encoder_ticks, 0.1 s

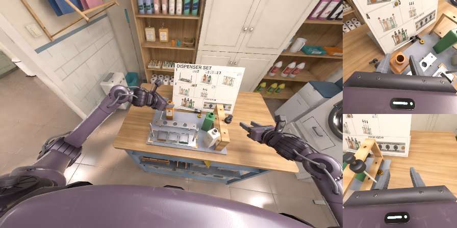R joints -29 43 24 123 -39 -23 -124, 499 -340 1013, 82 19 -55, 22 -98 0, 50. L joints 32 39 -31 106 -57 -28 -116, 577 80 1036, 55 -53 -65, -70 -71 -1, 48. Torso joints 808. Base. Camera 129 9 1512, 61 8 -79, 13 -99 0
1724,2540,2321,3445,1606,1788,640,50,2413,2492,1695,3253,1399,1734,734,48,808,0,0,2048

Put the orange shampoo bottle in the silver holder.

1724,2540,2321,3445,1606,1788,640,50,2413,2491,1693,3250,1401,1734,731,8,808,0,0,2048
